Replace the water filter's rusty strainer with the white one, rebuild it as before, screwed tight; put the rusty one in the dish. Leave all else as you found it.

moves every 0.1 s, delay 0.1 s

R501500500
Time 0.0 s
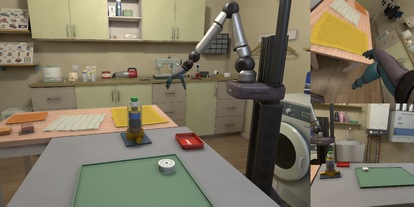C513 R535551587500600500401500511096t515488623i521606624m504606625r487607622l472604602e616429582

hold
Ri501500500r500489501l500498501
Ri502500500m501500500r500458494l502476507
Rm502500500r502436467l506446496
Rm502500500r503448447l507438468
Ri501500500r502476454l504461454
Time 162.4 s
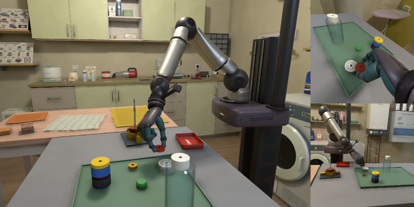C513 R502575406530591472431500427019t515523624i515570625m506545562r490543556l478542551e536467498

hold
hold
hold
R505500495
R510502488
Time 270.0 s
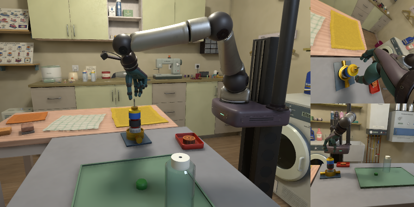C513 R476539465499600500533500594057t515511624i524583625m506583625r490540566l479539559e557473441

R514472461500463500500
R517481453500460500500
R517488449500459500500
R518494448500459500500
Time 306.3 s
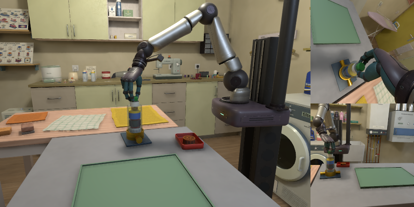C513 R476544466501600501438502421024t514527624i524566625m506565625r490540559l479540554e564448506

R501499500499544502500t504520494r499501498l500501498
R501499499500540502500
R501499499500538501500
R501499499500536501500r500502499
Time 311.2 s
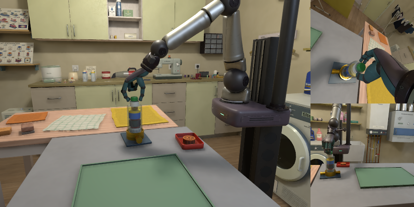C513 R476545466502600501400502500038t515520624i524573625m506573625r490540566l479539559e576445481

R500497502499462501500
R500497501499461501500
R501498501499460501500
R501498500499452501500
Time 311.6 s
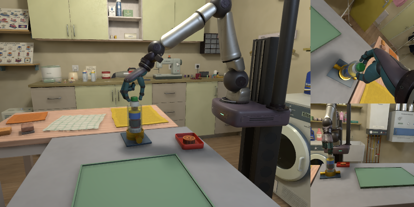C513 R476544466501600501409502459038t515520624i524573625m506573625r490540566l479539559e572445495

R501498500499442500500
R500498501498434500500
R500498501498430500500
R500499502498428500500
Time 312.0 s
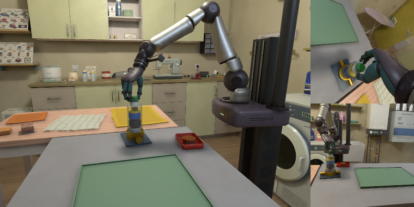C513 R476544465500600502448502415038t515520624i524573625m506573625r490540566l479539559e562449507

R501499502499427500500
R501500503500427499500
R502500502500428499500
R501501502501428499500
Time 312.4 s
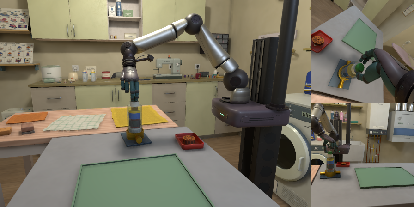C513 R476543465499600500526500404038t515520624i524573625m506573625r490540566l479539559e545462515

R501501502501428499500
R501501501502435499500
R501501500502445499500
R502500500502462499500
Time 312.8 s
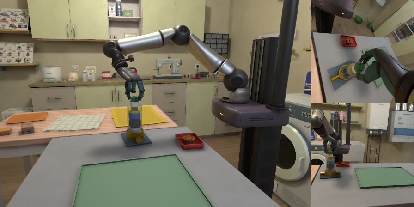C513 R475544466499600499587500451038t515520624i524573625m506573625r490540566l479539559e530475509

hold
R501500501501491499500
R501500501
hold
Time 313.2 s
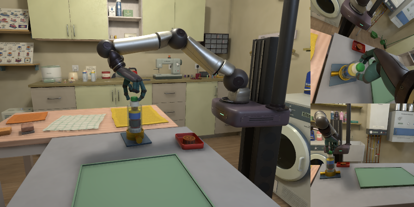C513 R476544466500600500598500482038t515520624i524573625m506573625r490540566l479539559e527479503

hold
Rt500504500i500495500m500496500
R501499501500502501500
R501499501500503501500t500504500i500495500
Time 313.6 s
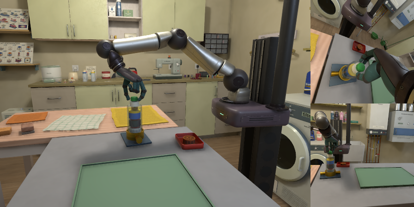C513 R476544466500600500599500483035t515522624i524571625m506571625r490540566l479539559e526479503

R501499501500507500500t500504500i500495500m500496500
R502499501500516500500i500495500
R501499501500528500500t500503500i500499500m500496500
R501499501500544500500t500499500i500499500m500501500
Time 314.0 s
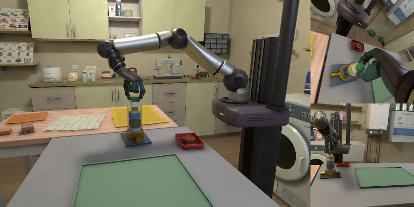C513 R476544466500600500596500472027t515525624i524567626m506568625r490540566l479539559e527478504

R501500501500558500500t501507499i499496499m500497499r500500499
R501499501500567500500t501515497i499491498m500494498r500500497l500500497
R501499501499571501500t502520495i498489497m500491497l501500497e546458520
R501499500499572501500t502518495r500500497
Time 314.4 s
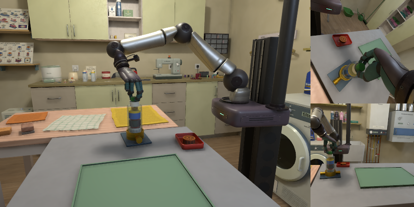C513 R476544466500600501561501421025t515527624i524566626m506567625r490540564l478539558e534471512

R501499500499572501500t502519494i498488497m499490497r500500497l501501498
R500499500499572501500l501501498
R500499501499572501500t502520494r500500497l500500498
R500499501500572501500i499490497m500492497r500500497l500500498
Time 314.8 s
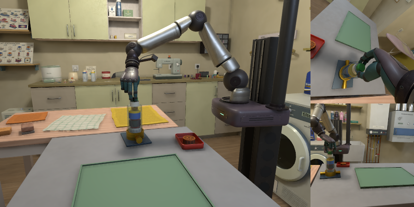C513 R476544466500600501484501401024t515526624i524564626m506565625r490540561l479540555e552457514

R500500502500570501500
R501500502500562501500r500501498l500501498
R501499502500552502500
R501499501500544501500
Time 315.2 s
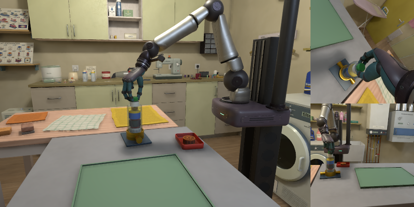C513 R476544466501600501421501439023t515527624i525564626m506566625r490540558l479541553e567447503

R501499501500539501500m500491497r500501498l500501499
R501499501500537501500
R501499501500536501500
R501499501500536501500r499502499l500500499
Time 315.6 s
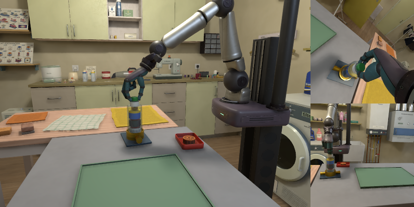C513 R476544466501600500402500480023t515527624i525565626m506566625r490541556l478542551e574444490

R501500501501539500500
R500500501501545500500
R500499501501552500500
R500499501501559501500
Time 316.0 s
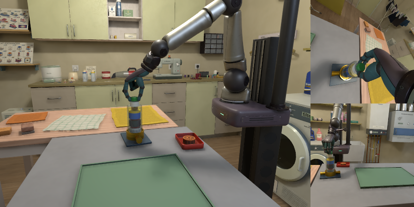C513 R476544466501600499403501525023t515527624i525565626m506566625r490543556l478542551e577445477

R500499501502566501500
R501499501502570501500
R501499501501572500500
R501499501501572500500
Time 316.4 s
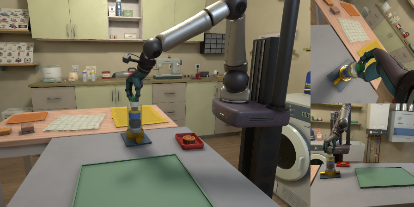C513 R476544466500600500444500583023t515527624i525564625m506566625r490543556l478542551e574453458

R501499501500572500500
R501500501500572499500
R501500500500572499500
R501500500500564499500
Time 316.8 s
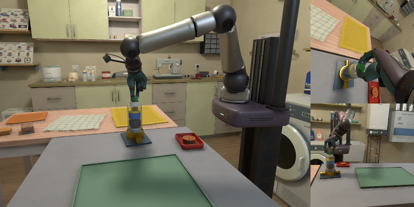C513 R476544466498600500522500598023t514527624i525564625m506566625r490543556l478542551e561467445

R501500500499553499500
R501499500499536499500t504520494i497490497
hold
hold
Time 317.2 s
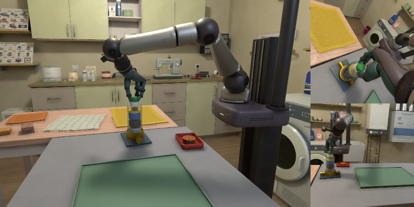C513 R476544466499600501571500571023t514527624i524564626m506566625r490543556l478542551e547477446

R501499500499503499500
R501500501
hold
R501499501499499500500t502512497i499493498m500494498
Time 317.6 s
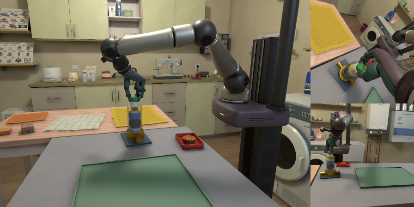C513 R476544466500600501574499568024t515527624i524565626m506566625r490543556l478542551e544479447

R501499501499498500500t500502500i500499500m500499500
R501499501500492500500t500498500i500502500m500502500
R501500501500482500500t500496500i500504500m500504500
R501500501500467500500t500494500i500508500m500507500r500499501l500499501
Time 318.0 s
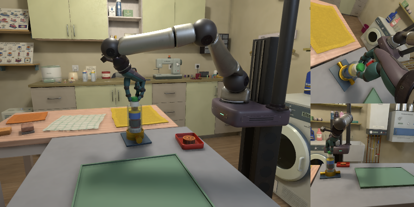C513 R476544466500600501570500571027t515525624i524567626m506568625r490543556l478542551e545478447

R501499501500451500500t500494500r500499502
R502498501500439500500t500497500m500503500r500498506l500499504
R502499501500432500500i500501500r500499504
R501499501501428500500r500497505l501499506
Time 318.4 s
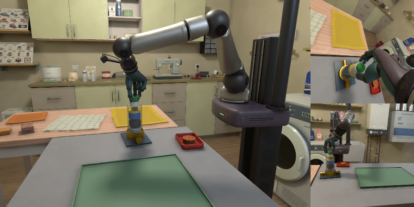C513 R476544466500600500524500597039t515520624i524574626m506574625r490541559l478540553e555471445

R501499501501427500500i500499499r500498503
R501499500501427500500r500499503l501499504
R502500499500427500500
R502500499500430500500r500501502
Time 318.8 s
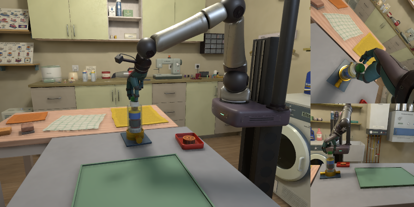C513 R475544466501600500446500584038t515520624i524573625m506574625r490539564l478539558e571456453

R502500500500436501500
R502499500500442501500
R502498501500448501500r500501501
R501497501499455501500
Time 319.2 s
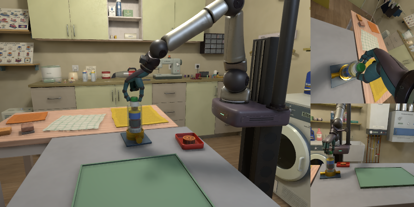C513 R476545466502600501404501528038t515520624i524573625m506574625r490540565l479539559e577447470

R500497502499461502500r500500501
R500497502499464502500
R500498502499464501500
R500498502499463501500
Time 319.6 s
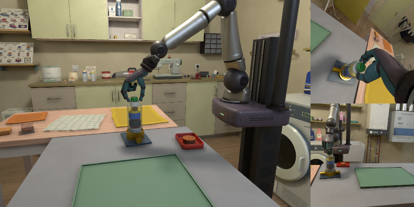C513 R476545466501600501402501483038t515520624i524573625m506574625r490540566l479539559e575444486

R500497502499461500500
R500497501499459501500
R501498501499451500500
R501498501499442500500
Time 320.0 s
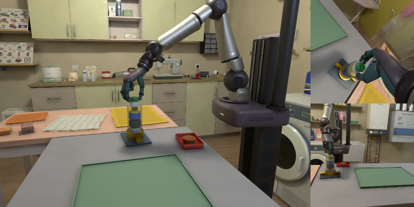C513 R476544466501600501418501442038t515520624i524573625m506574625r490540566l479539559e570445499

R500498501499434500500
R500498501498429500500e449533533
R501499502498428500500
R501500502499427500500
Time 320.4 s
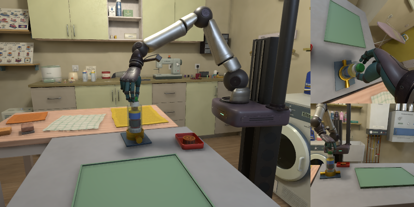C513 R476544465500600501477501403038t515520624i524573625m506574625r490540566l479539559e558453512

R501500502500427499500
R501501502501427499500
R501501502501428499500
R502501502501429499500
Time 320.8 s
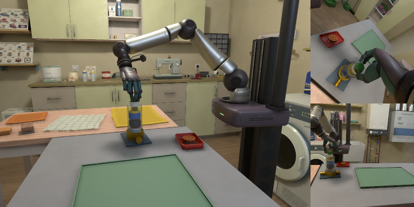C513 R476544466499600500556500417038t515520624i524573625m506574625r490540566l479539559e540466515

R501501501501436499500
R501501501502446499500
R501500500502464499500
R502500500502480499500
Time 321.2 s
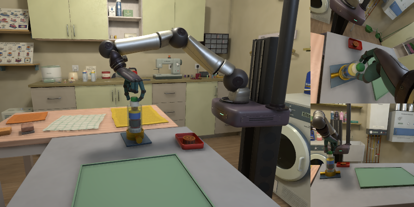C513 R476544466499600499596500472038t515520624i524573625m506574625r490540566l479539559e528477507

hold
hold
hold
hold
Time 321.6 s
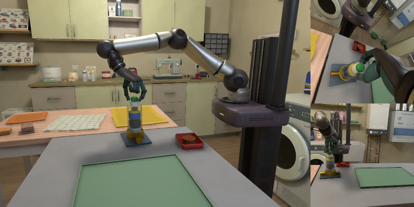C513 R476544466500600500599500483038t515520624i524573625m506574625r490540566l479539559e526479503

R501499501500501500500t500505500i500496500m500495500
R501499501500502500500
R501499501500503500500t500505500i500496500m500495500
R501499501500506501500t500504500i500496500m500495500
R501499501500516501500t500504500i500496500m500495500
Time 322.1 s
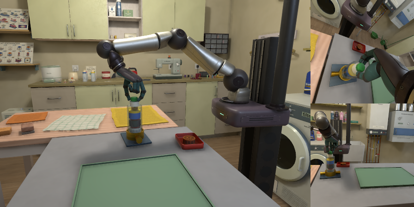C513 R476544466500600500598500481030t515524624i524569625m506569625r490540566l479539559e526479503

R501499501500529500500t500499500i500496500m500499500
R501500501500545500500t500506498i499498499m500497498r500500499
R501500501499558500500t502514496i498495498m500494497r500500497l500500498
R501499501499567501500t503521494i498493498m500491496l501500497
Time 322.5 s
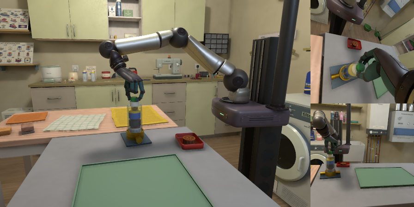C513 R476544466500600501590500456027t515525624i524567625m506567626r490540566l479539559e529476507

R501498501499571500500r500500497
R501498501499572500500i499492498r500500497l501501497
R502498500499572500500r500500497
R502499500499572501500r500500497l500500498
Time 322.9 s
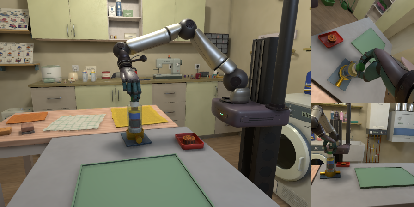C513 R476544466500600501535501406024t515527624i523567625m506566625r490540562l479539556e542464516

R502499500500573501500r500500497l500500498
R501499500500573501500
R501499500500571501500r500501497l500501498
R501499500499562501500
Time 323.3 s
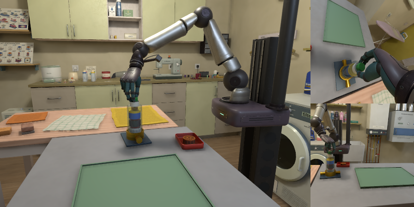C513 R476544466501600501456501410024t515527624i524566625m506566625r490540559l479540553e560451511

R501499500499551502500
R501499500500543502500m499492498r500501499l500501499
R501499500500539501500
R501499500500537501500
